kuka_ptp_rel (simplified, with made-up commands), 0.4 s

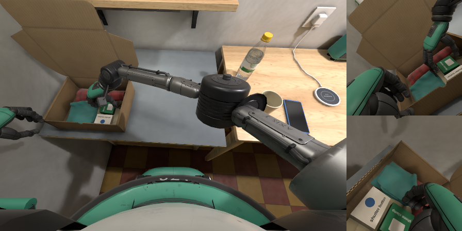R joints 70 -18 -86 47 80 -45 -29, 431 298 53, -1 5 -100, 7 100 5, 71, tips 15 3 125, 21 89 126, 4 89 125, -12 90 122, -27 89 109. L joints 82 139 -108 138 90 -10 -16, 291 438 157, 26 -1 -96, -96 7 -26, 19, tips 15 -30 124, 21 -64 125, 4 -64 125, -13 -64 122, -28 -66 109. Torso joints 234. Base. Head 0 55. Camera 128 0 545, 46 0 -89, 0 -100 0

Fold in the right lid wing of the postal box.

R: PTP_REL {A1 3.13, A2 3.83, A3 0.82, A4 8.62, A5 -2.56, A6 -2.11, A7 7.80}
R: GRIP(70.0)
R: SET_thumb({thumb_x -0.1, thumb_y 1.1, thumb_z 0.1})
R: SET_little({little_x -0.3, little_y 1.1, little_z -0.1})
L: PTP_REL {A1 0.01, A2 0.01, A3 -0.01, A4 0.00, A5 0.07, A6 -0.01, A7 -0.08}
L: GRIP(18.8)
